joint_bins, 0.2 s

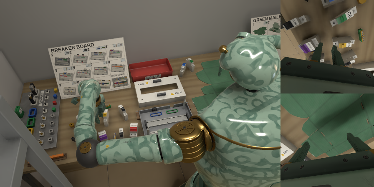R joints 89 73 -77 135 -129 115 -114, 361 -291 952, 0 0 -100, -67 -74 0, 110. L joints 77 66 -67 93 118 -113 -73, 497 418 909, 0 -1 -100, 71 -71 0, 28. Torso joints 280. Base. Camera -158 508 1761, 60 -30 -74, -49 -87 -5

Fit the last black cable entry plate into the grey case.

128 128 128 128 128 128 128 255 123 132 139 95 125 129 72 64 128 128 128 128
